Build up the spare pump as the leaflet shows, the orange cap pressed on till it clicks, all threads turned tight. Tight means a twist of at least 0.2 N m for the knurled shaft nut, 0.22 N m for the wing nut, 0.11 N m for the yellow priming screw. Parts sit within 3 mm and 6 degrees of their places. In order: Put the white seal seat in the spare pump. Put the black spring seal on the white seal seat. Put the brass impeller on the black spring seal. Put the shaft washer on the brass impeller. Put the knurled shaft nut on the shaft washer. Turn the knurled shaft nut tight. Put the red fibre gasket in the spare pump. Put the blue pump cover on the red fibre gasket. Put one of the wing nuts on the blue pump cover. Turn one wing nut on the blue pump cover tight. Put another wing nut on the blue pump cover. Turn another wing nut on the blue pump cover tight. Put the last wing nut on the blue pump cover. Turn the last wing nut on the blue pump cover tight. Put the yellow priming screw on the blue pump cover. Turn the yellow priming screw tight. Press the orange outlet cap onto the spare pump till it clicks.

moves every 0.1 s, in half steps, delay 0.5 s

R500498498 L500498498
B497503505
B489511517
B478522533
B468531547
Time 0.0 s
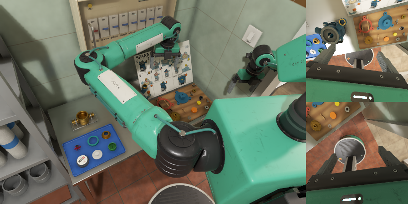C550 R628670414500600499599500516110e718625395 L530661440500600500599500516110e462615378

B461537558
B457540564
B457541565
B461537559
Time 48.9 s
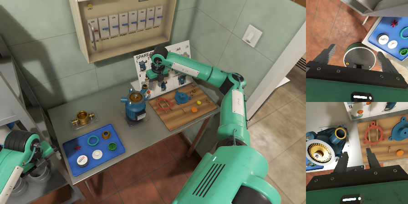C550 R527700441500600500586500551047e615656411 L414700322500600500562500578110e405655230

R591538547502518500500
R591538547500518500500
R591540547500518500500
R587540545502518500500
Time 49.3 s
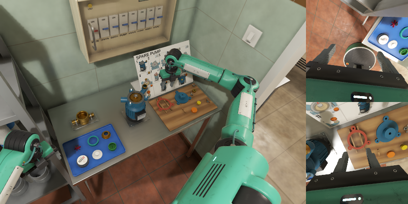C550 R545709451500600500592500539047e627655406 L414700322500600500562500578110e405655230

R589538547502518500500
R589538547500518500500
R589538545500518500500
R587540543502518498500
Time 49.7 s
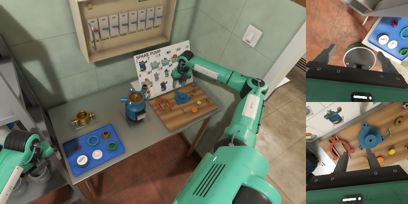C550 R565718462500600500597500526047e635654401 L414700322500600500562500578110e405655230

R568540535502514498500
R545540523502510500500
R521526510
R508510501
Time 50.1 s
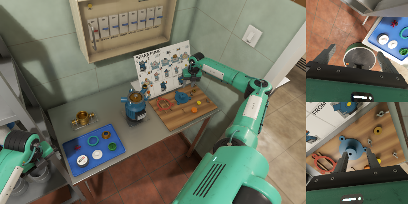C550 R583727473499600499599501513047e638653400 L414700322500600500562500578110e405655230

hold
hold
hold
R498514498
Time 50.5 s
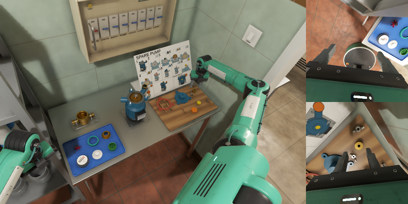C550 R598736481500600500600500503047e637655400 L414700322500600500562500578110e405655230

R498528496
R498536496e483506512
R500530498e483508510
R500516498
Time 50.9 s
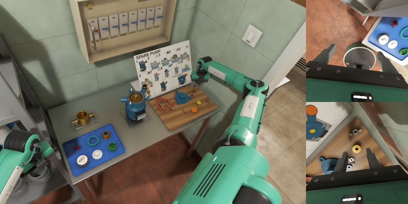C550 R599738482500600500600500502047e637656400 L414700322500600500562500578110e405655229

R502508496
hold
hold
R502496498500500500460
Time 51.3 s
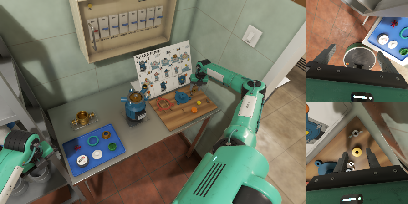C550 R598744482500600500600500502047e635657401 L414700322500600500562500578110e405655230

R502496498500500500460
R500496498500500500460
R500496498500500500474
hold
hold
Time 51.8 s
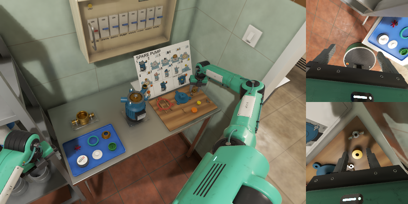C550 R598746482500600500600500502047e634657402 L414700322500600500562500578110e405655230

hold
hold
R497472494
R491448491500498500500
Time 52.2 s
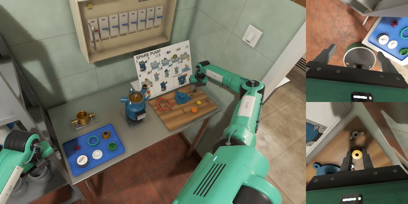C550 R598746482500600500600500502026e634657402 L414700322500600500562500578110e405655230

R472438481500490500500
R448442467500482500500
R425444458500478500500
R412448451500474500500
R408452448500472500500
R408452448500474500500
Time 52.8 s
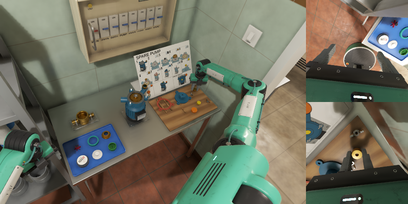C550 R598741481500600500600500502026e636656401 L414700322500600500562500578110e405655230

R408452448498474500500
R408452446498474500500
R408452446500474500500
R408452448500472500500
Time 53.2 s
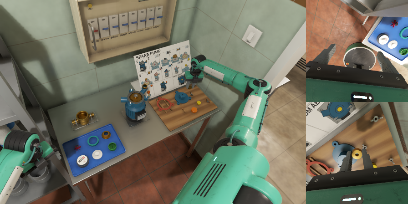C550 R583730473500600500598500518026e638653400 L414700322500600500562500578110e405655230

R410452447500472500500e456504525
R408452448498474500500
R408450448498474500500
R408452446500474500500
